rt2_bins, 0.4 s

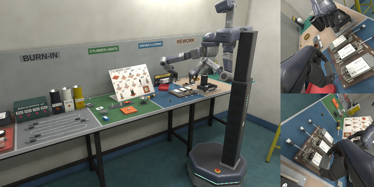R 360 -112 107, 22 -8 -97, 36 93 0, 25, tips 16 19 124, 16 72 125, 7 45 63, -10 43 56, -22 42 51. L 500 3 116, 0 -1 -100, 34 94 -1, 24, tips 15 -19 124, 15 -73 125, 7 -45 63, -10 -43 56, -22 -42 51. Base. Camera -512 1675 733, 61 -71 -36, -76 -65 -3

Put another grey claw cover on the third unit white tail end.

0 117 147 96 127 127 125 230 128 128 128 128 128 128 128 128 128 128 128 128 128 128 128 128 129 128 128 128 128 231 128 128 128 128 128 128 128 128 128 128 128 128 128 128 128 128 128 128
